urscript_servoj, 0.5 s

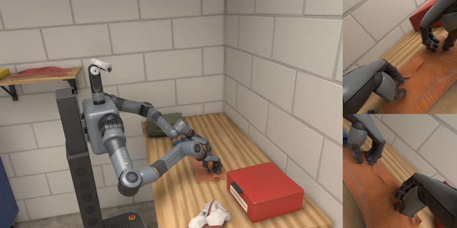R joints -6 62 -6 122 41 -55 30, 534 -357 19, 11 3 -99, 99 7 11, 13, tips 16 32 123, 25 62 125, 6 62 125, -14 63 121. L joints 69 15 -79 85 30 -62 72, 572 -196 18, 8 -7 -99, -90 43 -10, 13, tips 17 -32 123, 25 -62 125, 6 -62 125, -14 -62 121. Torso joints 567. Base. Camera -79 -1425 844, 33 87 -37, 92 -38 -6
servoj([-0.1132, 1.0831, -0.1116, 2.1234, 0.7070, -0.9531, 0.5300]) # right
rq_move(220) # right
set_thumb([0.016, 0.032, 0.123]) # right
set_index([0.025, 0.062, 0.125]) # right
set_middle([0.006, 0.062, 0.125]) # right
set_ring([-0.014, 0.063, 0.121]) # right
servoj([1.2070, 0.2590, -1.3820, 1.4864, 0.5246, -1.0762, 1.2567]) # left
rq_move(219) # left
set_thumb([0.017, -0.032, 0.123]) # left
set_index([0.025, -0.062, 0.125]) # left
set_middle([0.006, -0.062, 0.125]) # left
set_ring([-0.014, -0.062, 0.121]) # left
set_torso([0.567])
set_base([0.000, 0.000, 0.0000])

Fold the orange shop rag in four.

servoj([-0.0569, 1.0888, -0.1451, 2.0855, 0.7432, -0.9817, 0.5201]) # right
rq_move(69) # right
set_thumb([0.018, -0.006, 0.121]) # right
set_index([0.028, 0.087, 0.125]) # right
set_middle([0.006, 0.087, 0.125]) # right
set_ring([-0.016, 0.082, 0.121]) # right
servoj([1.2383, 0.2376, -1.3904, 1.4303, 0.5977, -1.0591, 1.2283]) # left
rq_move(70) # left
set_thumb([0.017, 0.005, 0.121]) # left
set_index([0.028, -0.086, 0.125]) # left
set_middle([0.006, -0.091, 0.124]) # left
set_ring([-0.016, -0.085, 0.121]) # left
set_base([0.000, 0.000, 0.0001])
